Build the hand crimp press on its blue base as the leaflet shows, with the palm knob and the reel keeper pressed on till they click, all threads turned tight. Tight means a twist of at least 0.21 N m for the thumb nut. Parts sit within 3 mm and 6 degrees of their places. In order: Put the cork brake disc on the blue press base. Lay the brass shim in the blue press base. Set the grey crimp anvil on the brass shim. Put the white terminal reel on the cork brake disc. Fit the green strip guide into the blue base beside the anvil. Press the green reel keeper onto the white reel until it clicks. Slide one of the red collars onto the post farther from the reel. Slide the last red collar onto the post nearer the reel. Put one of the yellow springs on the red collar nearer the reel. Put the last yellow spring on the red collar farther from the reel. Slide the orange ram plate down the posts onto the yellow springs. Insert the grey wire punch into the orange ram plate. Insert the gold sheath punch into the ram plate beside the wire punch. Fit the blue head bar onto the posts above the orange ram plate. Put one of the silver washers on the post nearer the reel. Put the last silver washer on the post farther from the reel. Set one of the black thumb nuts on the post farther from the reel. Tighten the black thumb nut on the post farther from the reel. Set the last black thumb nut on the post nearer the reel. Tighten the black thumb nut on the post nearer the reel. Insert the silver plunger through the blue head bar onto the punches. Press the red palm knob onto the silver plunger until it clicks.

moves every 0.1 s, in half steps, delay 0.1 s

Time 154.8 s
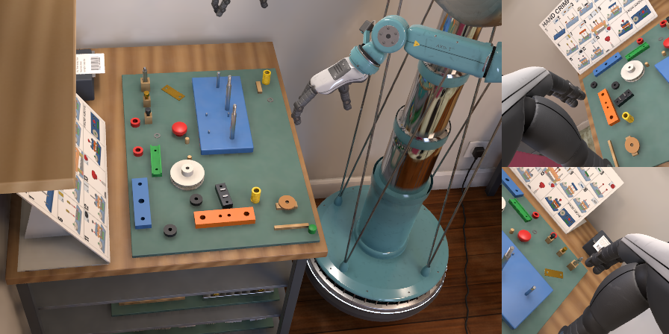C549 R515770606500600500406500466096t515488623i521606624m504606625e599706649 L557764515500600500594500534097t515512623i521394624m504394625e648706496

hold
B502503502
B509511509
B517522517
B524533525
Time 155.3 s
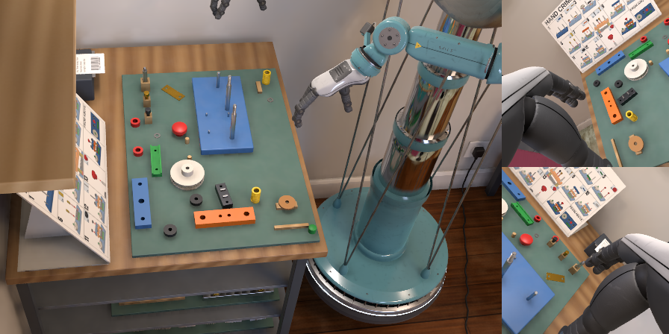C549 R513770602500600500406500465096t515488623i521606624m504606625e598706647 L557764511500600500594500535097t515512623i521394624m504394625e648706493

B530541530
B535546535
B536549537
B536549537
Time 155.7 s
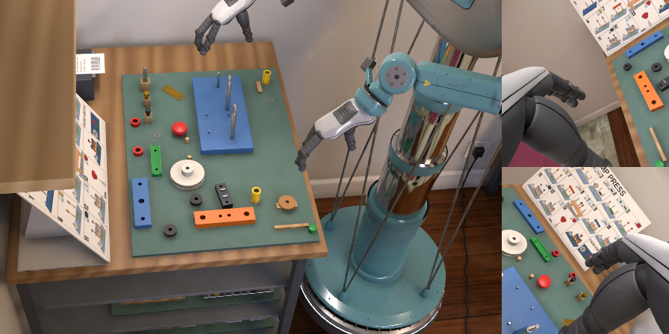C549 R505770566500600500410500456096t515488623i521606624m504606625e586706623 L558764480500600500590500544097t515512623i521394624m504394625e649706474

B534546535
B530541531
B524533525
B517523518
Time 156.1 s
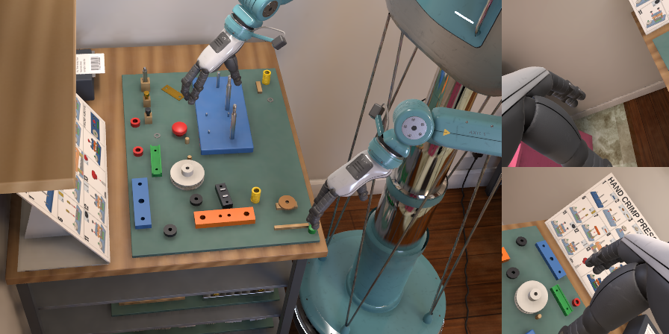C549 R500770529500600500415500447096t515488623i521606624m504606625e574706592 L561764449500600500585500553097t515512623i521394624m504394625e654706452

B509512509
hold
hold
hold
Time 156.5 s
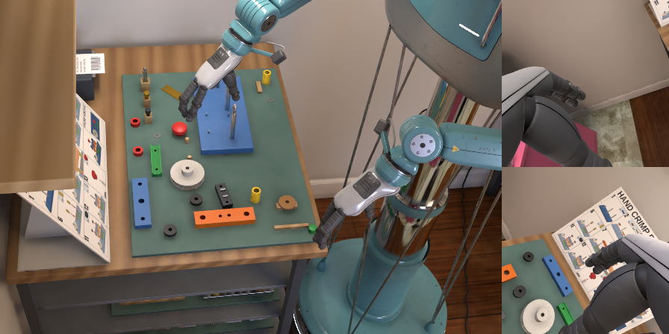C549 R500770520500600500417500445096t515488623i521606624m504606625e572706582 L563764442500600500583500555097t515512623i521394624m504394625e656706444

hold
hold
hold
hold
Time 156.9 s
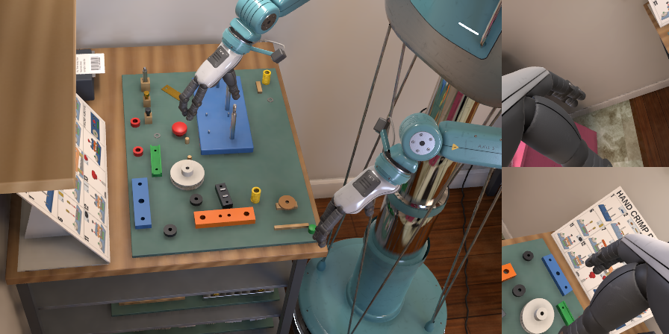C549 R500770521500600500416500445096t515488623i521606624m504606625e572706583 L563764442500600500583500555097t515512623i521394624m504394625e656706445

hold
R500504500 L500504500
R500512500e500512500 L500514500e501518517
R500526500e500528500 L500526500e505536528
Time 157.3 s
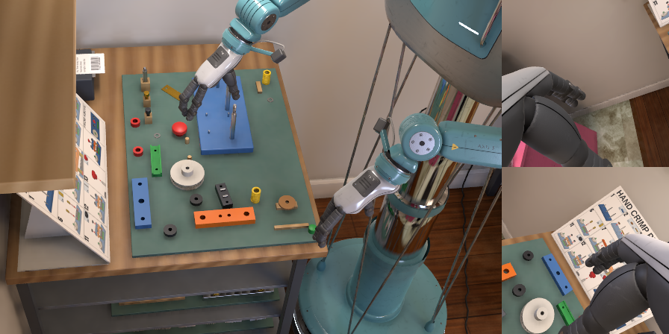C549 R500771521500600500416500445096t515488623i521606624m504606625e572706582 L563765442500600500583500555097t515512623i521394624m504394625e656706445

R500540500e501540498 L502538501e504548529
R500550500e501544496 L500548500e502550528
R500552500e500544497 L500554500e501550527
R500546500e500544500 L500550500e500548521
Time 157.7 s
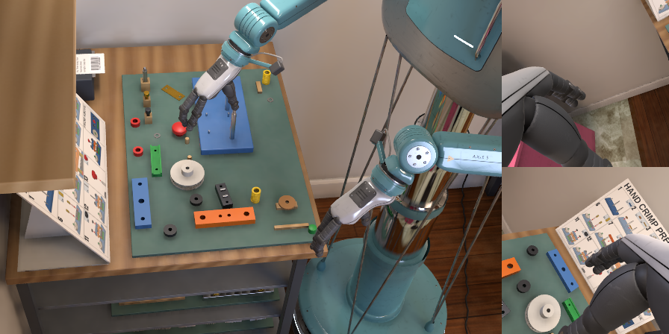C549 R500780521500600500416500445096t515488623i521606624m504606625e572714582 L563774442500600500583500555097t515512623i521394624m504394625e656715451

R500542500e500544500 L500542500e500546516
R500544500e501544498 L500544500e501546514
R500544500e501544498 L500544500e500546516
R500542500e500544500 L500542500e500546513
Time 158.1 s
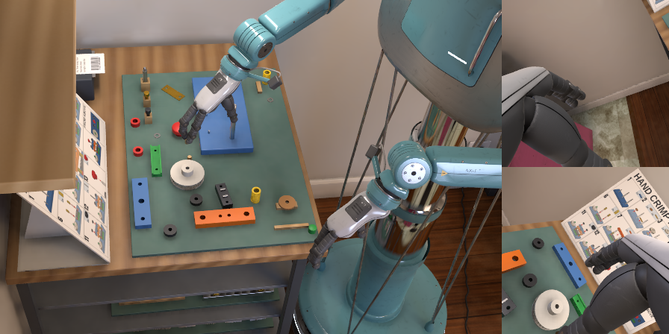C549 R500789521500600500417500445096t515488623i521606624m504606625e572723582 L563783442500600500584500555097t515512623i521394624m504394625e656725454

R500544500e500544500 L500542500e500546513
R500544500e500544500 L500544500e500546516
R500542500e500544500 L500542500e499546517
R500542500e500544500 L500542500e499546517
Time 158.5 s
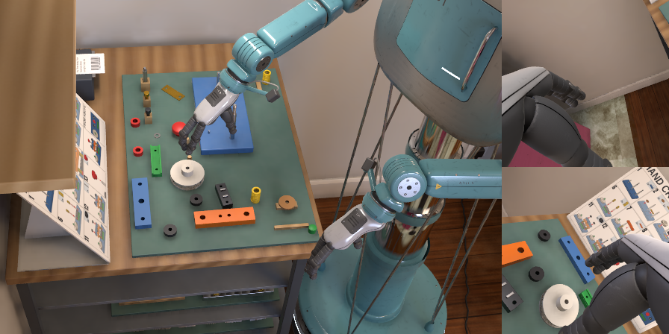C549 R500799521500600500417500445096t515488623i521606624m504606625e572734582 L563793442500600500583500555097t515512623i521394624m504394625e656737458

R500538500e502544501 L500538500e500546518
R500526500e500540503 L500526500e500542518
Le500524518
R500502500 L500502500
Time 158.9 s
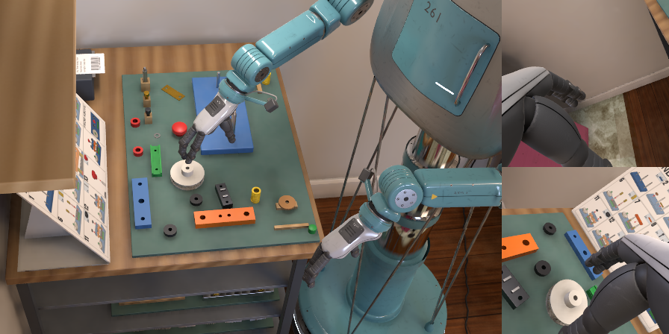C549 R500805521500600500416500445096t515488623i521606624m504606625e572741582 L563799442500600500584500555097t515512623i521394624m504394625e656744461

hold
hold
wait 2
L500500500
R500500500e500508503 Le500510500
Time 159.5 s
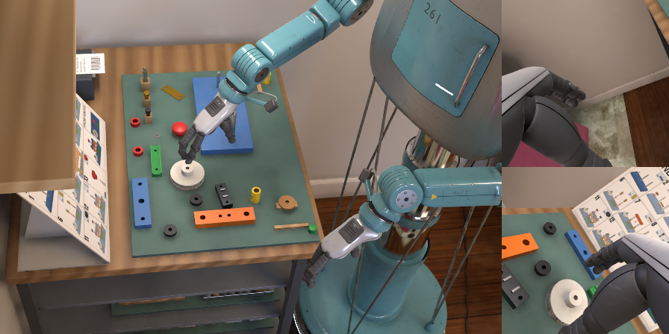C549 R500805521500600500416500445096t515488623i521606624m504606625e572742582 L563799442500600500583500555097t515512623i521394624m504394625e656745463

Re500516506 L500498500e502518501
Re501524508 Le502524501
R500498500e501528508 Le501528498
Re499532507 Le500534497
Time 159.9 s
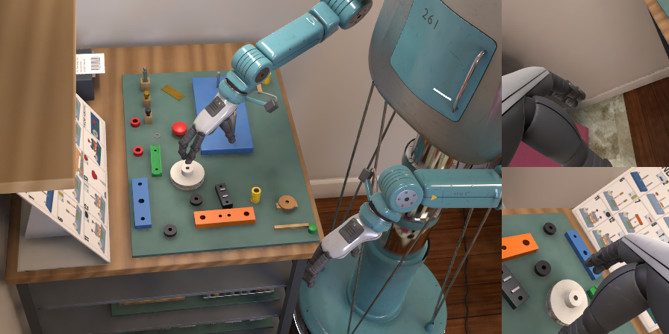C549 R500805521500600500417500445096t515488623i521606624m504606625e572745583 L563799442500600500583500555097t515512623i521394624m504394625e656748463

R500498500e498536509 Le498538496
Re498538509 Le497540497
Re496540507 Le495542496
Re494540508 Le494542498
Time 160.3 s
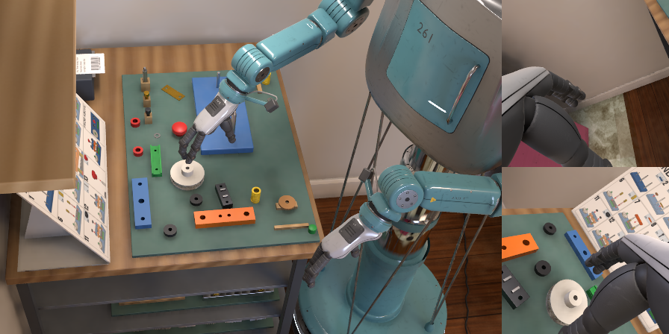C549 R500805521500600500416500445096t515488623i521606624m504606625e572752585 L563799442500600500584500555097t515512623i521394624m504394625e656756462

Re492540506 Le493542496
Re493540505 Le493542496
Re492538504 Le490540497
R500502500e492534504 L500502500e491536498
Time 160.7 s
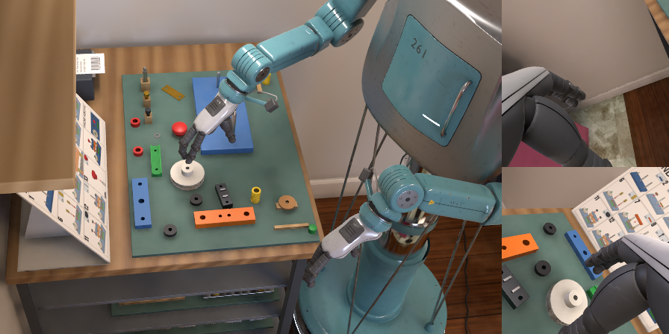C549 R500805521500600500416500445096t515488623i521606624m504606625e571760586 L563799442500600500584500555097t515512623i521394624m504394625e655764461

Re493528502 Le491530498
Re493524502 Le491526498
hold
R500502500e497512500 L500502500e496512499
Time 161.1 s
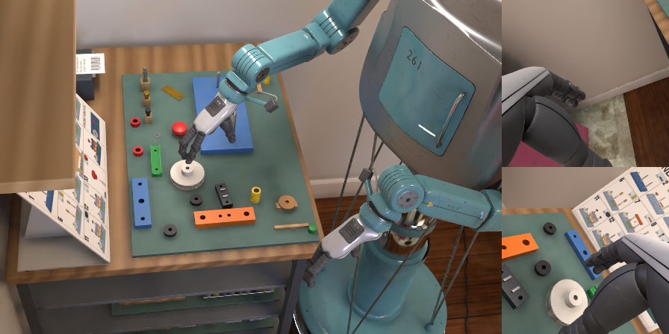C549 R500805521500600500416500445096t515488623i521606624m504606625e569767587 L563799442500600500584500555097t515512623i521394624m504394625e653772461

hold
hold
hold
hold
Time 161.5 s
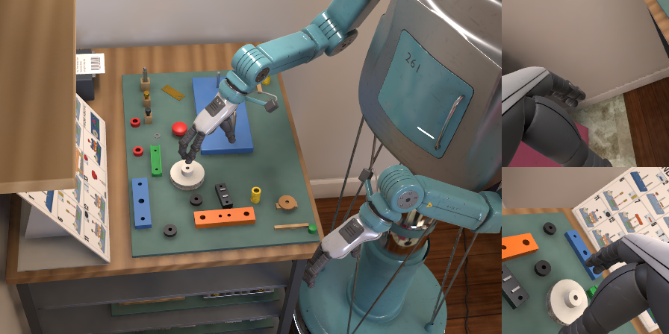C549 R500805521500600500416500445096t515488623i521606624m504606625e569768587 L563799442500600500583500555097t515512623i521394624m504394625e653773461

hold
hold
Ri501500500m501500500
Ri502500500m502500500
hold
Ri502500500
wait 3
R521506491500490500500t500502501i500494501m500497500
R545512483500476500500t500508501i500489501m500492500
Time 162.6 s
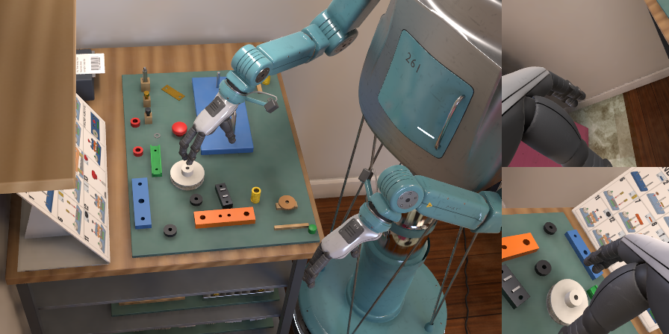C549 R500805521500600500416500445096t515488623i524605624m506606625e569768587 L563799442500600500583500555097t515512623i521394624m504394625e653773461

R569520474499464502500t500512501i500486501m500488500
R585526470497456500500t500513501i500488500m500488500
R594526467497452500500t500510501i500489500m500488500
R595528465499452502500t500505499i500491500m500488500
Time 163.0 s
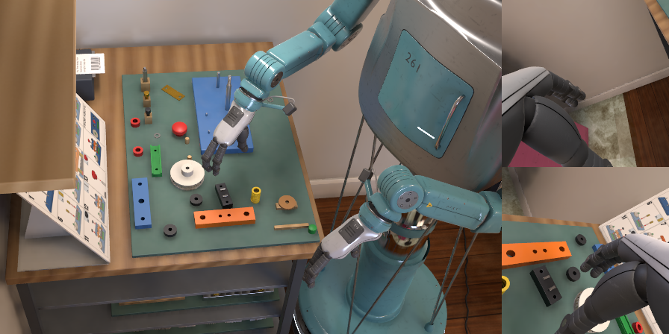C549 R513809516499600499432499427080t515498625i524591626m506595625e573767592 L563799442500600500583500555097t515512623i521394624m504394625e653773461

R595528465499452502500t500502498i500496500m500490500
R595528465497452500500t500507499i500497500m501495500
R590526468497454500500t500502500i500498500
R579526472498458499500t500514500i499491499m500493499
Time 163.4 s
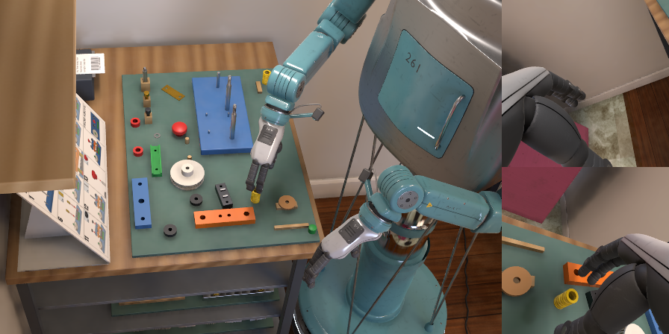C549 R533815509499600498461497408063t515505624i524583626m506583625e575766596 L563799442500600500583500555097t515512623i521394624m504394625e653773461

R552530481498472499500t500503500i500499500m500499500
R525532489498486499500t500507500i500497500m500496500
R508522496t500498499i501504500m500503500
Rt500499500m500502500
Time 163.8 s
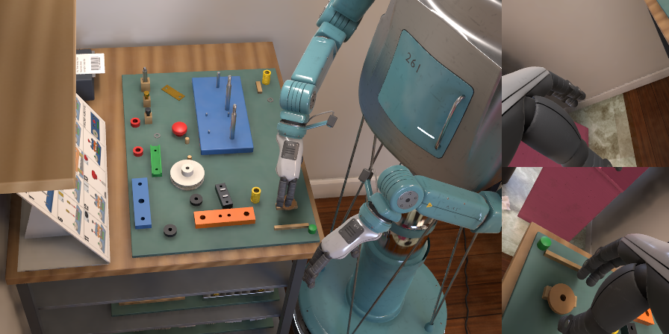C549 R545821504499600497482497402051t515513625i524579625m507580625e574766596 L563799442500600500583500555097t515512623i521394624m504394625e653773461

R500502500500500500500i500503500
hold
R500500500
R500504497t500505500i500495500m500495500
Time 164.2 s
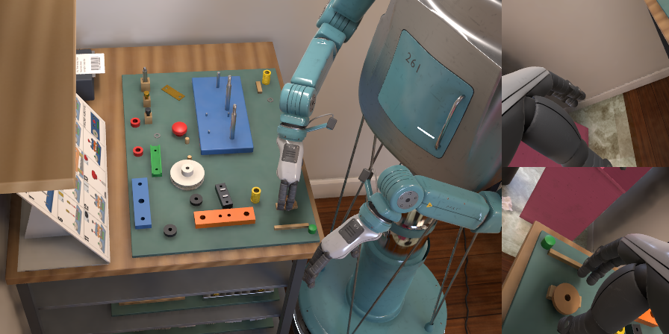C549 R545822504499600497482497402055t515512625i524582625m507582625e574766596 L563799442500600500583500555097t515512623i521394624m504394625e653773461

R504514493
R505524491t500505500i500495500m500495500
R502526494t500504500i500495500m500495500
R498520499t500504500i500495500m500495500
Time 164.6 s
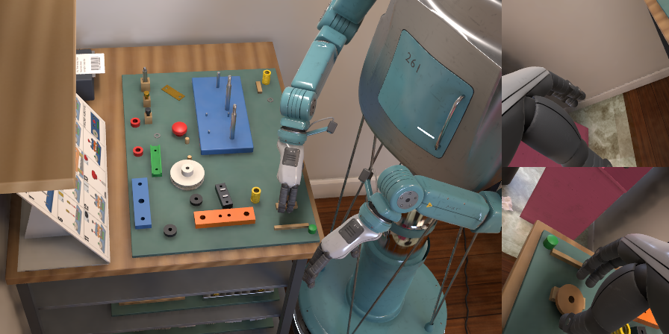C549 R546825503499600497482497402046t515516625i524577625m506577625e574767595 L563799442500600500583500555097t515512623i521394624m504394625e653773461

R500510500t500504500i500495500m500495500
Rt500504500i500495500m500495500
Rt500504500i500495500m500495500
Rt500505500i500495500m500495500
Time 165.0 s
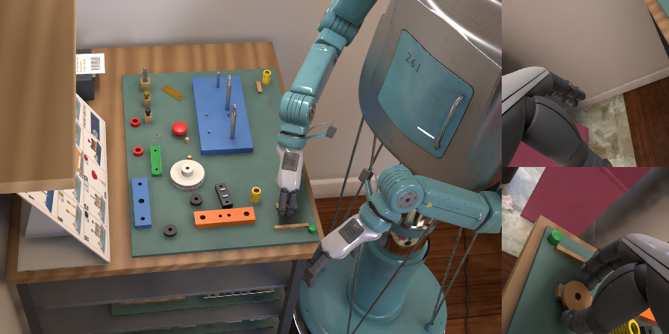C549 R546827503499600497482497402036t515520625i524572625m506572625e574767594 L563799442500600500583500555097t515512623i521394624m504394625e653773461

Rt500501500i500499500m500499500
Rt500506498i500498499m500499499
Rt500510498i499497499m500498499
Rt500509498m500497499
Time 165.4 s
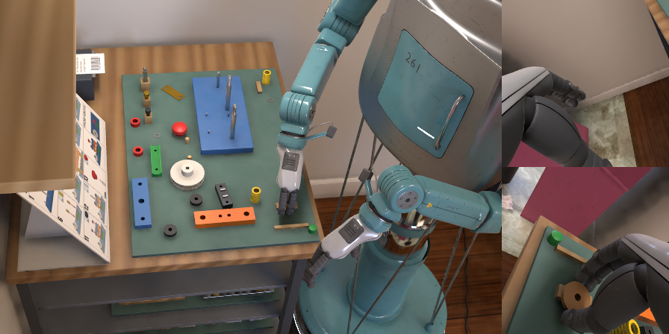C549 R546827503499600497482497402034t515521624i524570625m506570625e574767594 L563799442500600500583500555097t515512623i521394624m504394625e653773461

Ri499495499m500496499
Rt501508499
R500496500
R500474500
R499446502
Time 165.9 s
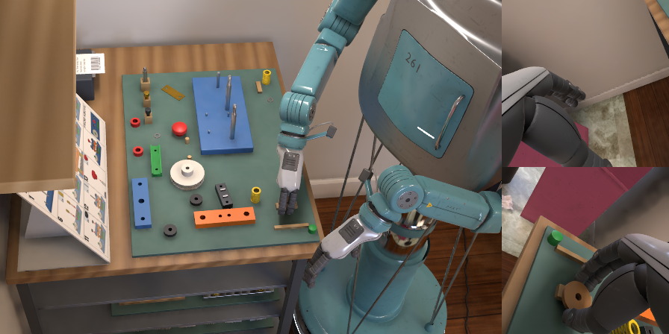C549 R546826503499600497482497402033t515522624i524570625m507570625e574767595 L563799442500600500583500555097t515512623i521394624m504394625e653773461

R499418502
R499400502
R493394515e483490514
R484402534500502500500
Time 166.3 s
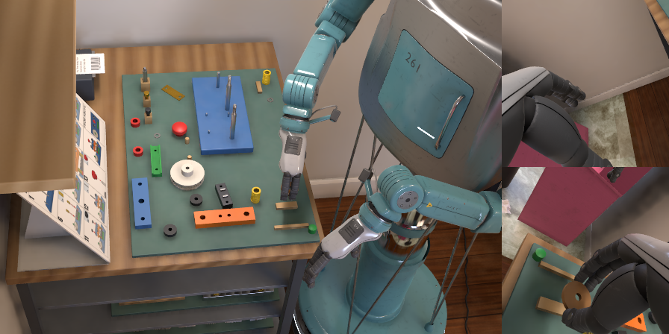C549 R546811503499600497482496402033t515522624i524570625m507570625e572765596 L563799442500600500583500555097t515512623i521394624m504394625e653773461

R471432562500504500500
R459464589501504498500
R453486602501506498500
R452492603500506500500
